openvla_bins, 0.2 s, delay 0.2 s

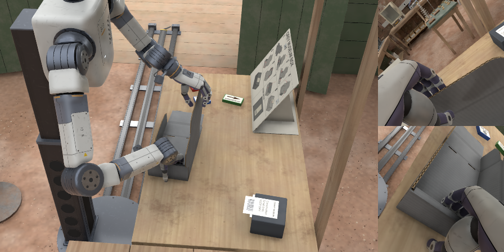R -80 181 1782, -2 81 58, 20 -56 80, 49, tips 15 19 124, 21 89 126, 3 78 127, -12 75 122, -28 77 109. L 30 -83 1699, 19 76 62, -97 4 25, 32, tips 15 -23 124, 21 -71 126, 4 -71 126, -12 -71 122, -28 -73 109. Base. Camera 2134, 0 -75 -66

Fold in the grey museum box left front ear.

128 128 128 128 128 128 115 128 128 128 128 124 127 128 128 127 128 128 128 128 128 128 128 128 128 128 128 128 45 128 125 128 128 131 128 128 131 128 128 131 128 128 132 128 128 128 128
